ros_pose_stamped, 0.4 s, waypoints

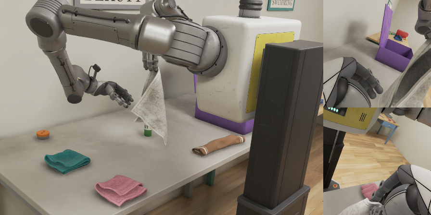R 469 -31 374, -4 -4 -100, -66 75 0, 0, tips 18 48 132, 26 62 136, 6 60 134, -11 55 131. L 517 55 232, -66 -47 -58, -58 82 0, 35, tips 14 -25 134, 25 -76 135, 7 -76 135, -11 -77 131. Base. Camera -529 952 667, 66 -69 -31, -71 -70 7
right_pose: {position: {x: 0.4690, y: -0.0306, z: 0.3736}, orientation: {x: 0.355, y: -0.934, z: 0.010, w: 0.027}}
right_gripper: {position: 0.0000}
right_thumb: {thumb_x: 0.0183, thumb_y: 0.0483, thumb_z: 0.1322}
right_index: {index_x: 0.0255, index_y: 0.0619, index_z: 0.1360}
right_middle: {middle_x: 0.0060, middle_y: 0.0598, middle_z: 0.1343}
right_ring: {ring_x: -0.0111, ring_y: 0.0547, ring_z: 0.1312}
left_pose: {position: {x: 0.5174, y: 0.0548, z: 0.2321}, orientation: {x: 0.270, y: -0.847, z: 0.140, w: 0.436}}
left_gripper: {position: 0.0354}
left_thumb: {thumb_x: 0.0144, thumb_y: -0.0247, thumb_z: 0.1338}
left_index: {index_x: 0.0247, index_y: -0.0765, index_z: 0.1353}
left_middle: {middle_x: 0.0065, middle_y: -0.0763, middle_z: 0.1351}
left_ring: {ring_x: -0.0115, ring_y: -0.0773, ring_z: 0.1315}
base: {forward: 0.0000, left: 0.0000, turn_left: 0.000}

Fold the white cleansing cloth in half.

right_pose: {position: {x: 0.4689, y: -0.0305, z: 0.3737}, orientation: {x: 0.356, y: -0.934, z: 0.010, w: 0.028}}
right_thumb: {thumb_x: 0.0193, thumb_y: 0.0622, thumb_z: 0.1262}
right_index: {index_x: 0.0227, index_y: 0.0474, index_z: 0.1302}
right_middle: {middle_x: 0.0060, middle_y: 0.0556, middle_z: 0.1322}
right_ring: {ring_x: -0.0111, ring_y: 0.0546, ring_z: 0.1312}
left_pose: {position: {x: 0.5099, y: 0.0497, z: 0.2254}, orientation: {x: 0.270, y: -0.847, z: 0.140, w: 0.436}}
left_gripper: {position: 0.0407}
left_thumb: {thumb_x: 0.0137, thumb_y: -0.0217, thumb_z: 0.1338}
left_index: {index_x: 0.0247, index_y: -0.0790, index_z: 0.1353}
left_middle: {middle_x: 0.0065, middle_y: -0.0793, middle_z: 0.1351}
left_ring: {ring_x: -0.0115, ring_y: -0.0805, ring_z: 0.1315}
base: {forward: 0.0000, left: -0.0001, turn_left: 0.000}
